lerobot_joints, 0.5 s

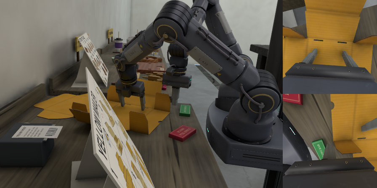R joints -18 31 23 121 -37 50 -9, 318 -29 50, 0 0 -100, 98 -22 0, 0. L joints -1 53 26 86 -23 50 -67, 496 -19 20, -8 -36 -93, -98 22 0, 85. Torso joints 415. Base. Camera 284 1014 394, 16 -94 -29, -98 -18 5
{"right_j1.pos": -18.0, "right_j2.pos": 31.2, "right_j3.pos": 22.9, "right_j4.pos": 121.0, "right_j5.pos": -37.0, "right_j6.pos": 49.7, "right_j7.pos": -8.9, "right_grip.pos": 0, "left_j1.pos": -1.4, "left_j2.pos": 52.9, "left_j3.pos": 25.7, "left_j4.pos": 86.4, "left_j5.pos": -23.4, "left_j6.pos": 50.1, "left_j7.pos": -67.3, "left_grip.pos": 77, "t1.pos": 414.6, "forward.pos": 0.0, "left.pos": 0.0, "turn_left.pos": 0.0}

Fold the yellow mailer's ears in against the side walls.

{"right_j1.pos": -15.0, "right_j2.pos": 30.5, "right_j3.pos": 23.7, "right_j4.pos": 114.0, "right_j5.pos": -34.4, "right_j6.pos": 55.8, "right_j7.pos": -16.1, "right_grip.pos": 0, "left_j1.pos": -1.3, "left_j2.pos": 54.3, "left_j3.pos": 25.2, "left_j4.pos": 85.9, "left_j5.pos": -23.8, "left_j6.pos": 49.3, "left_j7.pos": -67.7, "left_grip.pos": 77, "t1.pos": 414.1, "forward.pos": 0.0, "left.pos": 0.0, "turn_left.pos": 0.0}
